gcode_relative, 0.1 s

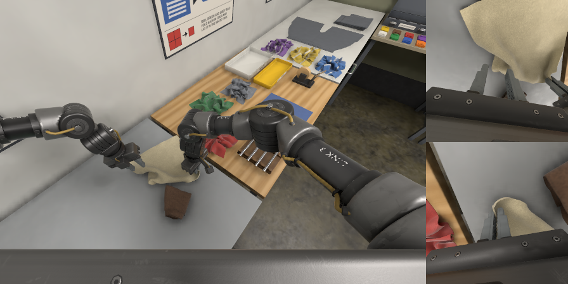R 477 75 857, 2 3 -100, -83 56 0, 4. L 460 303 922, 7 -20 -98, 27 -94 21, 33. Base. Head 0 54. Camera 122 2 1559, 58 0 -81, 0 -100 0

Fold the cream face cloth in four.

T1 G91 G1 X-0.1 Y0.2 Z0.0 A1.0 B-0.7 C-0.6 S0.0
T2 G91 G1 X14.8 Y-4.3 Z0.9 A1.2 B-0.2 C1.7 S34.8
